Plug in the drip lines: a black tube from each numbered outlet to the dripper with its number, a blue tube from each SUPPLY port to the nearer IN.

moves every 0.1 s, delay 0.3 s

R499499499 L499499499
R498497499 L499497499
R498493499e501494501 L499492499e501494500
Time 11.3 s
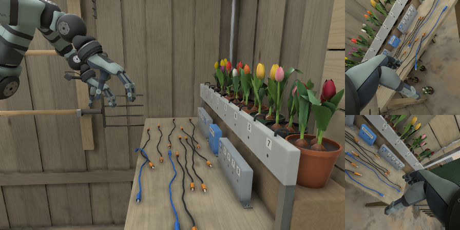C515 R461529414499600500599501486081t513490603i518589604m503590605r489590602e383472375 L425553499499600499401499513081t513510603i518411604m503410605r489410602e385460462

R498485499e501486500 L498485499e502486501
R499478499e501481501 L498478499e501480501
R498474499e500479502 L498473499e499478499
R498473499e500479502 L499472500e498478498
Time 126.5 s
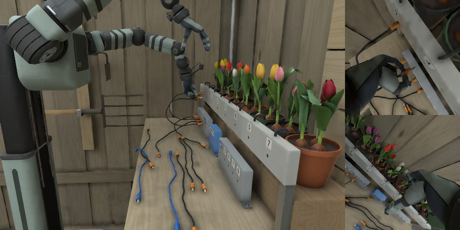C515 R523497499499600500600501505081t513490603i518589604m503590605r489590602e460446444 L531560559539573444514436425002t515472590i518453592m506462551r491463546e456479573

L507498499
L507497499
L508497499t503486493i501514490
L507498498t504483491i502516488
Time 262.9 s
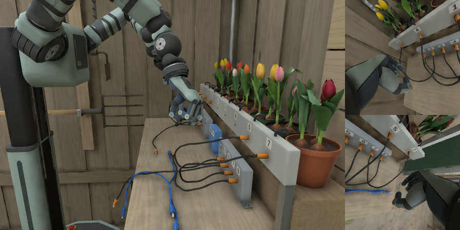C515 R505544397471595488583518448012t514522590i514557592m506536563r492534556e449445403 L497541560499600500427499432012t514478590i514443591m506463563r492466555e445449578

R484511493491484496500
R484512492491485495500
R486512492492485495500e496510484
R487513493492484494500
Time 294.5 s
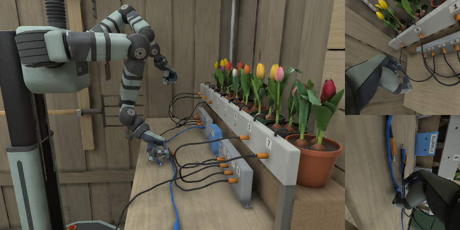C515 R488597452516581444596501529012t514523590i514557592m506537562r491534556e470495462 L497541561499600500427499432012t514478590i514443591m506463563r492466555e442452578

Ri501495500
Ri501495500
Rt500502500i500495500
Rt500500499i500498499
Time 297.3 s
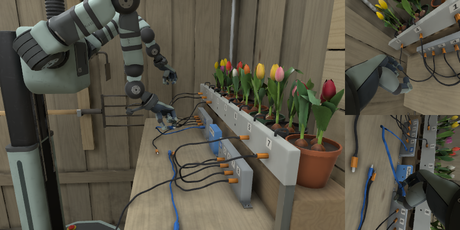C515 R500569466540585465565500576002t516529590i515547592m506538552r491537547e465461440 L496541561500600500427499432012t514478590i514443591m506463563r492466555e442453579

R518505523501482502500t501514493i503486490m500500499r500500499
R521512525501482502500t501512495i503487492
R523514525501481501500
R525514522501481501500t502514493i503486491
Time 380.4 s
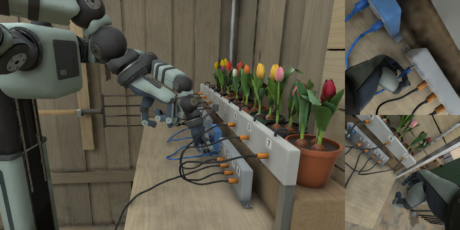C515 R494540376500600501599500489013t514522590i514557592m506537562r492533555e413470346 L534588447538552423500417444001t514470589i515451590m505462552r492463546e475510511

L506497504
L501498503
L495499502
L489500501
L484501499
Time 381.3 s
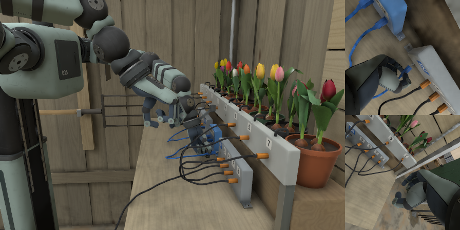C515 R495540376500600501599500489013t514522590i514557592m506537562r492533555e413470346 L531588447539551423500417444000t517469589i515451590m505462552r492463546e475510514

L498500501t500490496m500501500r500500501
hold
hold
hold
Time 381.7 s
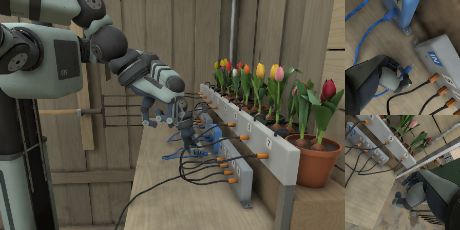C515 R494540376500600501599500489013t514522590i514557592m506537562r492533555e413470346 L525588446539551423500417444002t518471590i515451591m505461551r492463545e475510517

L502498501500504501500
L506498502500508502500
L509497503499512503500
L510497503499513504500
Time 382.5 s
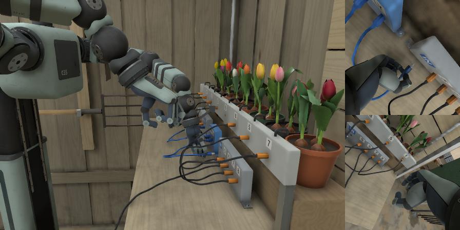C515 R495540376500600501599500489013t514522590i514557592m506537562r492533555e413470346 L528588446524552418495416445002t517471590i515452591m505462552r492463546e475509515

L507498502
L507498502
L506499502
L507498503t500486493i503514489m500500501
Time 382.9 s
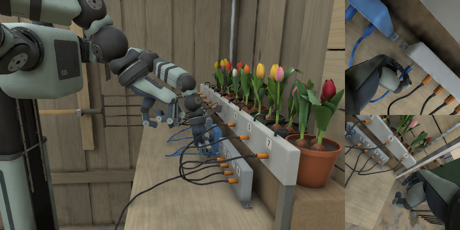C515 R494540376500600501599500489013t514522590i514557592m506537562r492533555e413470346 L532587447518553417493416446002t517471590i515452591m505462552r492463546e475508511

L507498503t501484491i504516487
Lt503481489i505518485
Lt503479488i505520483
Lt504477486i506522481
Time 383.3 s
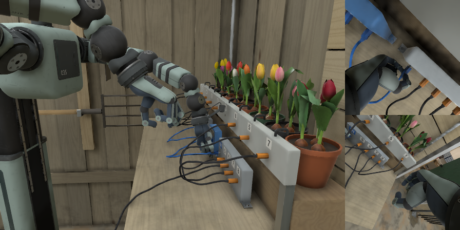C515 R494540376500600501599500489013t514522590i514557592m506537562r492533555e413470346 L534587447517553417493417445001t515471590i516451591m505462552r492463546e474509507

Lt504476485i506522480
L501499501
L499500500t503482490i505519486
Lt501494497i502508496
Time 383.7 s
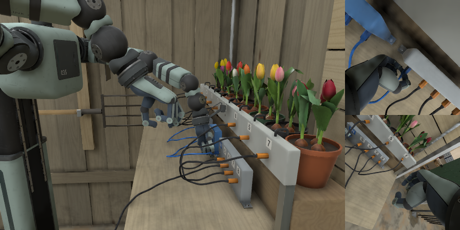C515 R494540376500600501599500489013t514522590i514557592m506537562r492533555e413470346 L534587447517553417493417445001t515470590i515451591m505462552r492463546e474509507

L498500501t500501500i500501500
Li500499500
L498498500t500500499
L492498500t500500499i500499499
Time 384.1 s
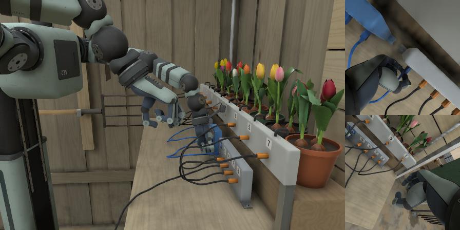C515 R495540376500600501599500489013t514522590i514557592m506537562r492533555e413470346 L534588447518553417493417445001t515470590i516451591m505462552r492463546e474509508

L486499501t500502500i500498500
L488499502t499503500i499497500
L494499502i499496500m500501502r500501502
Lm500501506r500502505
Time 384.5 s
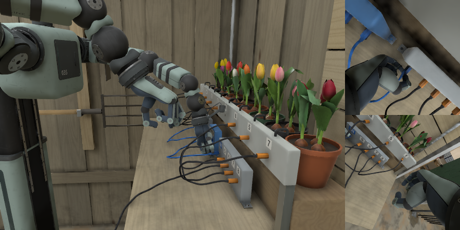C515 R495540376500600501599500489013t514522590i514557592m506537562r492533555e413470346 L533588447518553417493417445004t515472590i515449591m505462552r492463546e475508509

Lt500501501i500499501m500501507r500502505
Lt500499501i500501501m500500507r500502507
Lt500496501i500504501
Li500505500
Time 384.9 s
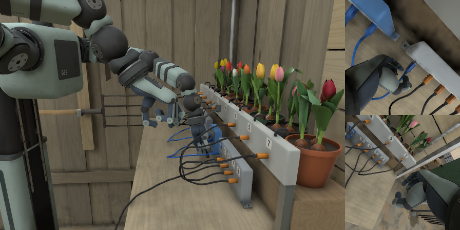C515 R495540376500600501599500489013t514522590i514557592m506537562r492533555e413470346 L531587447518553417493417445008t514475590i515445591m505463556r492465550e475508512

Lt500497500i501505500m500500501
Li501505500
Lt500499500i501505500
Lt500498500i500505500
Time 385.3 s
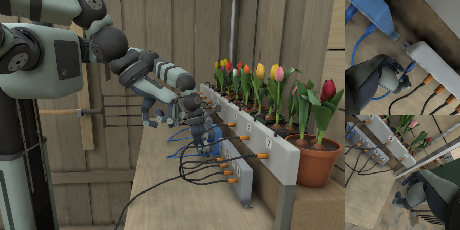C515 R495540376500600501599500489013t514522590i514557592m506537562r492533555e413470346 L531588447518553417493417445004t514472591i515448592m505463562r492466555e475508512

L500499501t500497500i500505499
L501499501t500496500i501505499
L502499501t500500499i500502499
L504498501t501493496i501507495m500500499r500500499
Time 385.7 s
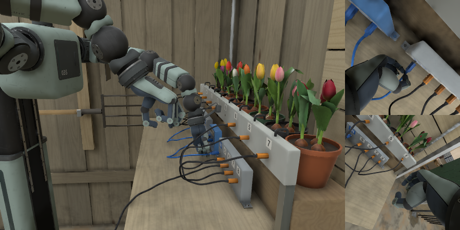C515 R495540376500600501599500489013t514522590i514557592m506537562r492533555e413470346 L531588447518553417493417445000t514470591i516454592m505464562r492466556e475508512

L506498502t503486491i503514490m500500497r500500497
L508497503t504480487i504518486
L511496504m500500497r500500497
L513496505t504481488m500500497
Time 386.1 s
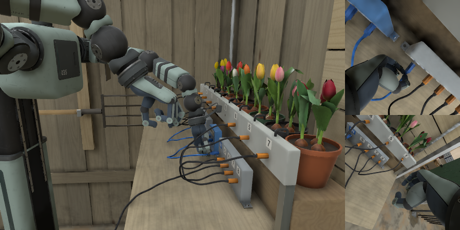C515 R494540376500600501599500489013t514522590i514557592m506537562r492533555e413470346 L531588447518553417493416445000t513470591i516456592m505464562r492466555e475508511

L515496506r500500498
L518496506m500500497r500500498
L520495507r500500498
L520494508m500500498r500500498
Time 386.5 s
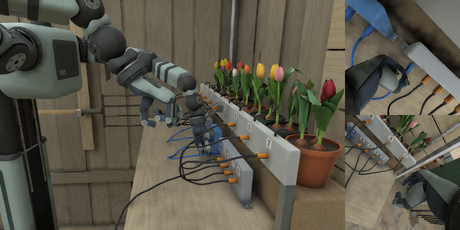C515 R494540376500600501599500489013t514522590i514557592m506537562r492533555e413470346 L532587446516553417493416445000t513469590i516456592m505463558r492466552e474509508

L520493508m500500498r500499498
hold
hold
L515495506t506481487m500499499r500499499
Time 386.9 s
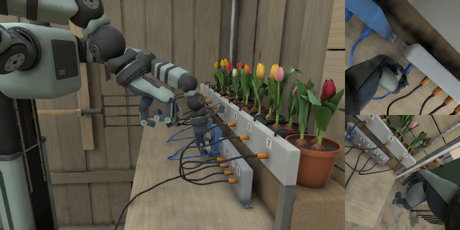C515 R493540376500600501599500489013t514522590i514557592m506537562r492533555e413470346 L532588446515553417494416446000t511469591i516456592m505463555r492466549e474509505

L510497504
L505498503
L501498501t506481488r500499499
L501498501t505487492i503511491m500500502r500500501
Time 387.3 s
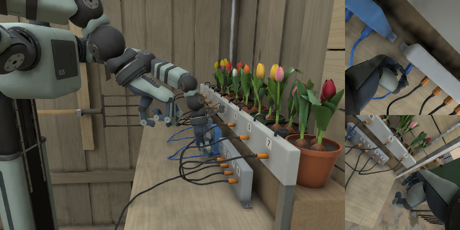C515 R493540376500600501599500489013t514522590i514557592m506537562r492533555e413470346 L532588446516553417494416446000t511469591i516456592m506463553r492465548e474509506

L501498501t504500498i500497498m500501506r500501504
Lt503509500i499487500r500503506
L501498502t503512501i498486500r500502506
L497499503t501511501i498487500m500500502r500500505e499504503
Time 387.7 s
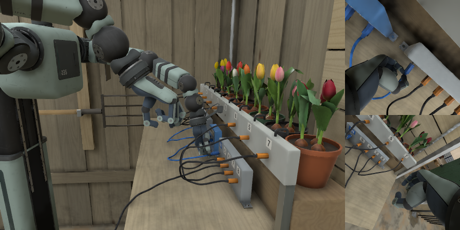C515 R495540376500600501599500489013t514522590i514557592m506537562r492533555e414470346 L532588446518553417493416445000t511469590i516456592m506462553r492464547e475509509

L492498504t500505500i499495500m500500504
Lt500501500i500499500
L496499502t500499500i500502500
hold
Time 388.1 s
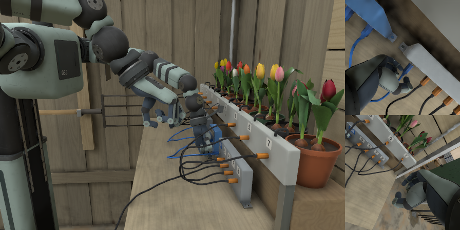C515 R495540376500600501599500489013t514522590i514557592m506537562r492533555e413470346 L532588446518553417493417445014t514479591i514442591m506463559r492467554e475509510

hold
L498500500t500499500i500501500
L496500500t500496500i500504500
hold
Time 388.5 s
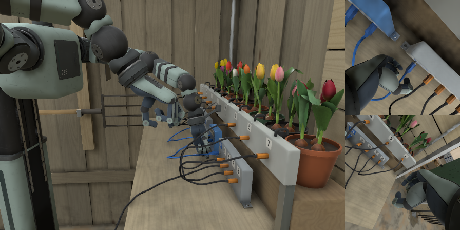C515 R494540376500600501599500489013t514522590i514557592m506537562r492533555e413470346 L531587447518553417493417445015t514480590i514442591m506463562r492466556e475509512

L498499501t500496500i500504500
L498499500i500504500
Lt500498500i500504500
Lt500498500i500505500
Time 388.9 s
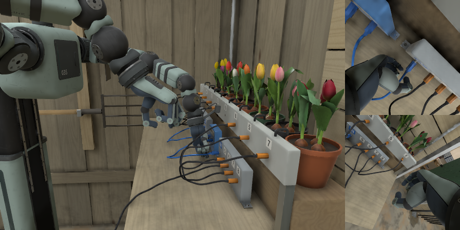C515 R495540376500600501599500489013t514522590i514557592m506537562r492533555e413470346 L530588447518553417493417445010t514477590i514445591m506463562r492466556e475509513

L499499502t500497500i500505500
L500499502i500505500
L501499502t500497500i500505500
L501499502t500497500i500505500
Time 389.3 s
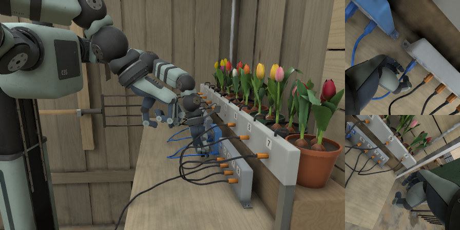C515 R495540376500600501599500489013t514522590i514557592m506537562r492533555e413470346 L530588446518553417493417445005t514474591i515449591m506463562r492466556e475509512

L502498504t500496500i501505500
L504497504t500496500i500501500
L506497505t501497499i500500499
L507497504t502492495i501508494m500500499r500500499
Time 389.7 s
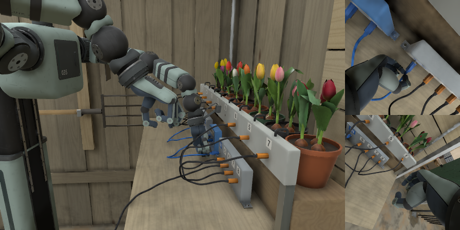C515 R495540376500600501599500489013t514522590i514557592m506537562r492533555e413470346 L530588447518553417493417445000t514471591i516455592m506463562r492466556e475509512

L509497504t503486491i503514490m500500497r500500497
L511495504t502486492i501515490
L516493504499499498500t502485491m500500497r500500498
L516494504i503516489m500500497r500500498
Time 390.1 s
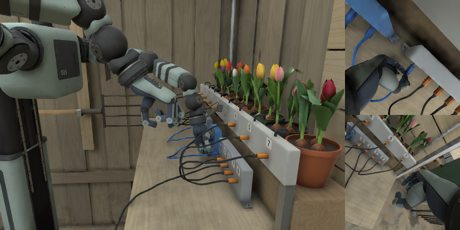C515 R494540376500600501599500489013t514522590i514557592m506537562r492533555e413470346 L532588448517553417493417445000t514470591i518454593m506463562r492466556e475509511

L517494505t504485491i504517488r500500498
Lm500500497r500500498
Lt504484490i504518487r500500498
hold
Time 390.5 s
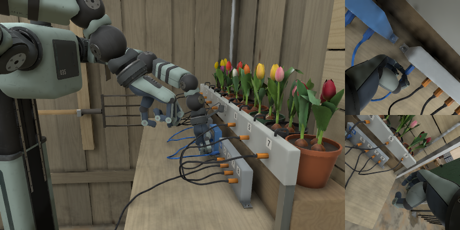C515 R494540376500600501599500489013t514522590i514557592m506537562r492533555e413470346 L533588448516553417494416446000t513469591i515454593m506463558r492466552e474510508

Lt504483489i504519485m500499498r500499498
hold
L512495504t505482488i505520484r500499498
L508496503
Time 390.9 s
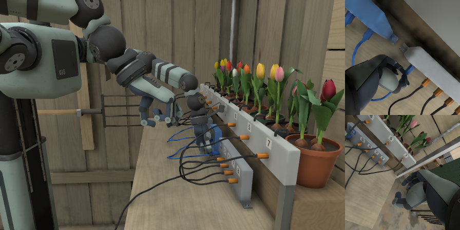C515 R494540376500600501599500489013t514522590i514557592m506537562r492533555e413470346 L533588448515553417494416446000t513469591i515454593m506463555r492466550e474510507

L504498502
L501499501m500500499r500499499
L500499501t503488492i503513489m500500501r500500501
L499499501t502500498i500499496m500500505r500501504
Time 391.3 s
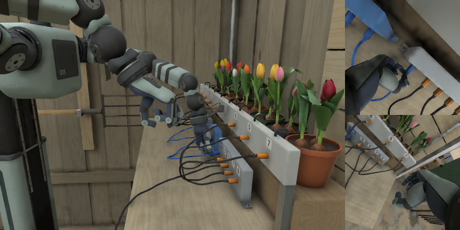C515 R494540376500600501599500489013t514522590i514557592m506537562r492533555e414470346 L533587448516553417493416446000t513468591i515454593m506462554r492465548e474510509

Lt501509501i499489498m500501508r500502508
L499499501t501511501i498487499
L495499500t500510501i498487501m500501503
L490500498t500505500i499495501m499500502
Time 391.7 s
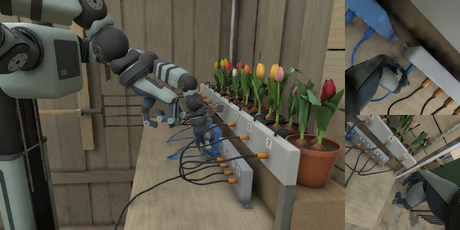C515 R495540376500600501599500489013t514522590i514557592m506537562r492533555e413470346 L532588447518552417493416446000t513469590i516454592m506463555r492465549e475509511

L491499499t500501500
Li500501500m500500501
hold
hold
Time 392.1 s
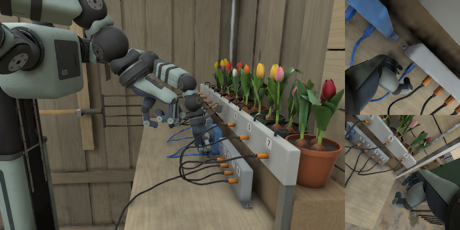C515 R495540376500600501599500489013t514522590i514557592m506537562r492533555e413470346 L531588447518552417493416446015t514480591i514440592m505464562r492466555e475509512

Lt500498500i500502500
L500499500t501495500i501505500
Li501505500
Li500505500
L498499501i500505500
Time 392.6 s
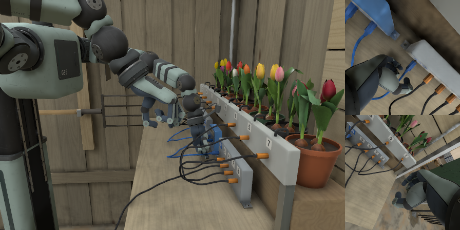C515 R495540376500600501599500489013t514522590i514557592m506537562r492533555e413470346 L530588447518552417493416446014t514479591i514442592m505464563r492466555e475509513

Lt500499500i501505500
Lt500498500i501505500
Lt500497500i501505500
L500499501t500497500i501505500
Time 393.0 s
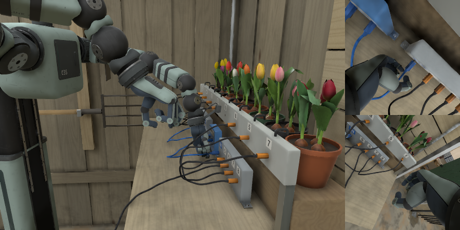C515 R495540376500600501599500489013t514522590i514557592m506537562r492533555e413470346 L530588446518552417492416446006t515475591i515448592m505464563r492466555e475509512

Lt499496499i500505499
L501499502t499496500i500505499
L502498502t500496500i500501500
L504498502t500495499
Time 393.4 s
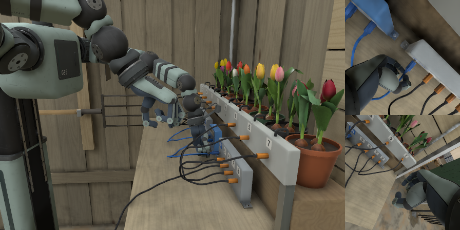C515 R495540376500600501599500489013t514522590i514557592m506537562r492533555e413470346 L530588446518552417493416446001t515472591i516454592m505464563r492466555e475509512

L504497503t501495497i501505497m500500499
L504498503t503488493i503513492m500500498r500500498
Lt504482488i504518486m500500497
Lt505481487i505519485m500500497r500500497
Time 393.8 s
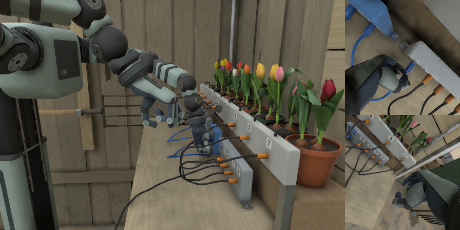C515 R494540376500600501599500489013t514522590i514557592m506537562r492533555e413470346 L531587446517552417493416446000t513470592i516455593m505464563r492466555e475509511

L503498503m500500497
Lm500500497r500500498
L505497504r500500498
L507497504m500500497r500500498
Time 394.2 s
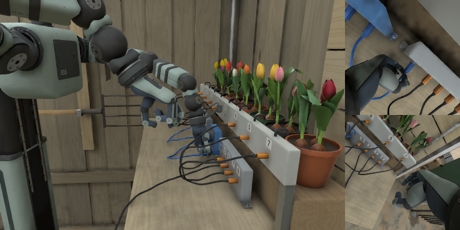C515 R494540376500600501599500489013t514522590i514557592m506537562r492533555e413470346 L531587446517552417493416446000t513469590i516456592m506464560r492466553e475509511

L509497505r500500498
L511497505m500500498r500499498
L513497506m500500498r500499498
L515496507m500499498r500499498
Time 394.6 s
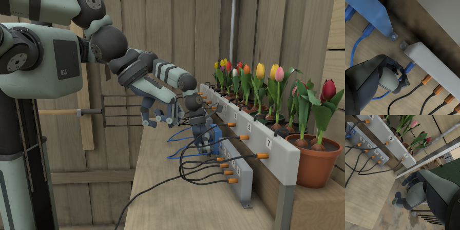C515 R494540376500600501599500489013t514522590i514557592m506537562r492533555e413470346 L531587446517552417493416446000t513469590i516456592m506463556r492466550e475509510

L516496507
L517496507r500499499
L514496506
hold
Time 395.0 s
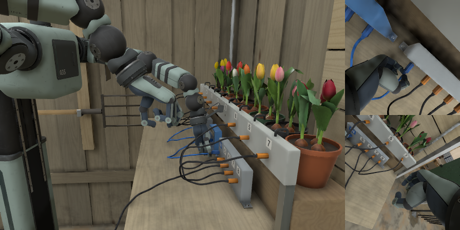C515 R494540376500600501599500489013t514522590i514557592m506537562r492533555e413470346 L532587446516553416493416446000t513469590i516456592m506463554r492465548e474510508

hold
Re499495502
R501500502e499486506
Re500479510
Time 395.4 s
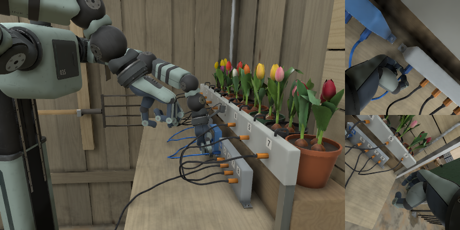C515 R494540376500600501599500489013t514522590i514557592m506537562r492533555e413470346 L533588447516553417493416446000t511469590i516456592m506462553r492464547e474510506

Re501475513
Re502473516
Re503473518
R500501501e504473521
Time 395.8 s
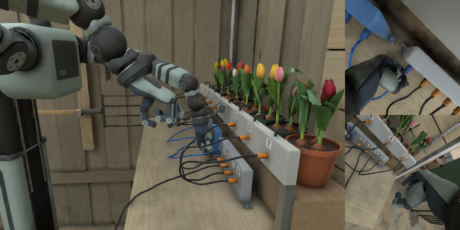C515 R494540376500600501599500489013t514522590i514557592m506537562r492533555e414465348 L533588447516553417493416446000t511469590i516456592m506462553r492464547e474510507

R500501502e506474524
Re507475526
Re509477528
Re511479530
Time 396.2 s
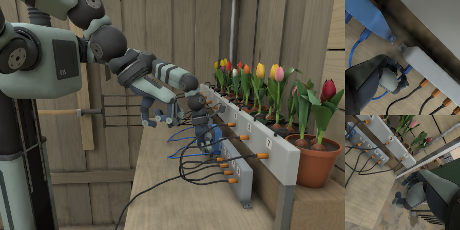C515 R494540376500600500599500489013t514522590i514557592m506537562r492533555e415453356 L533588447516553417493416446000t511469590i516456592m506462553r492464547e474510506

R501500501e512482531
Re513484532
R501501501e515487534
R501501501500500501500e516490535
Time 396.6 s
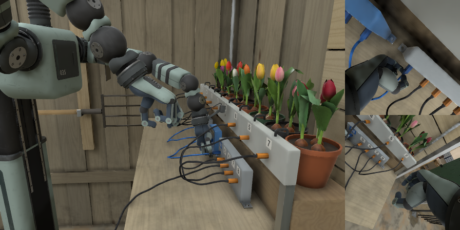C515 R494540376501600500599499489013t514522590i514557592m506537562r492533555e419443369 L533588447516553417493416446000t511469590i516456592m506462553r492464547e474510506

Re517494535
Re517497535
Re518500534
R500500501e519503534
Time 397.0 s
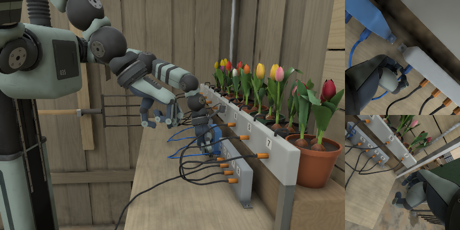C515 R494540376500600500599500489013t514522590i514557592m506537562r492533555e425437383 L533588447516553417493416446000t511469590i516456592m506462553r492464547e474510506

R500500501501501500500e520506533
R499502502500498500500e515507523 L511495506t506484491i504515488m500500501r500500501
R496506502498494500500e508505506 L508495505t504495496i501504495m500501504r500501504
R490510502497490500500e504504494 L506496504t504506501i499492499m500502507r500502506
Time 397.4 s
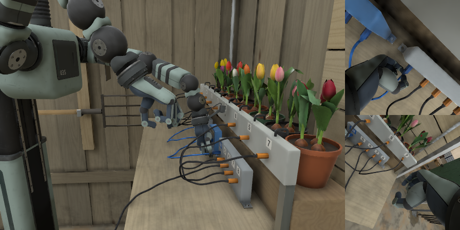C515 R494540376500600500599500489013t514522590i514557592m506537562r492533555e432436398 L533588447516553417493416446000t511469590i516456592m506462553r492464547e474510506

R486514502496486500500e503504488 L503497502t504509501i499488500m500501505r500501505
R482516502495484500500 L499499502t504510501i499488500m500500503r500501505
R480516503494482500500 L493500500m499499504
R478516503494482499500 L490496505t500502500i500499500
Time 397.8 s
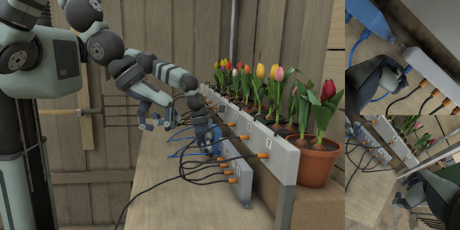C515 R492542376500600498600500497013t514522590i514557592m506537562r492533555e437439403 L534587447517552417493416446000t511470590i515453592m506464557r492465551e474510507

R479516502494482498500 L488492511i500501500
R480517502494482498500 L487490514501502500500t499499500
R481517502494481499500 L486491513502504501500
R482518502494481498500 L482493510504507501500
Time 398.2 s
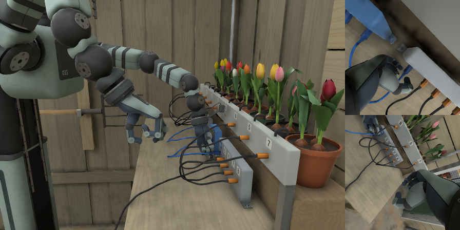C515 R485550376502600490597501523013t514522590i514557592m506537562r492533555e438441396 L533587448518552417493416446014t515479591i514442592m505464562r492466555e475509511

R482518502495482497500 L476493508507512501500
R481518502495482497500 L474491507509515501500
R482518502495482497500 L475487508510516501500
R483519503495482497500 L478482510510516500500
